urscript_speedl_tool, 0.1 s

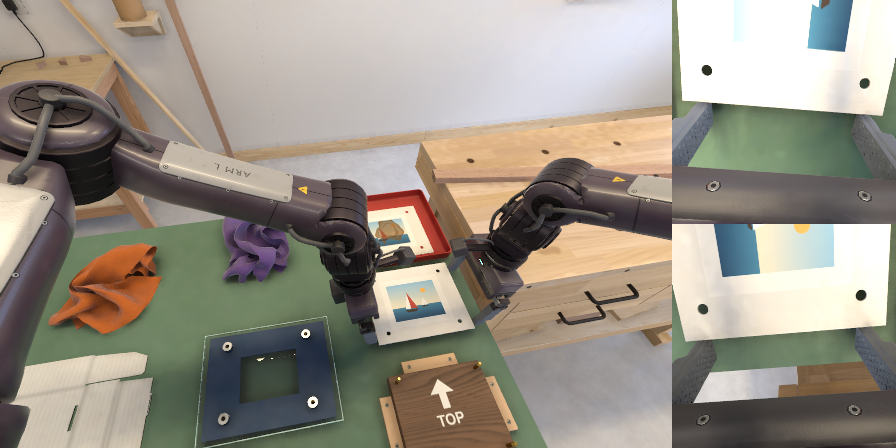R 260 577 303, -17 98 -3, -17 0 99, 110. L 52 577 267, 17 98 3, 17 0 -99, 110. Base. Head 2 50. Camera 602, 0 77 64, 100 0 0

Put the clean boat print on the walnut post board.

speedl(in_tool([0.014, 0.002, 0.002, 0.00, 0.00, 0.00]), a=5) # right
rq_move(0) # right
speedl(in_tool([0.016, -0.001, 0.003, -0.01, -0.02, 0.00]), a=5) # left
rq_move(0) # left
set_base([0.000, 0.000, 0.00])
set_head([0.00, 0.00])
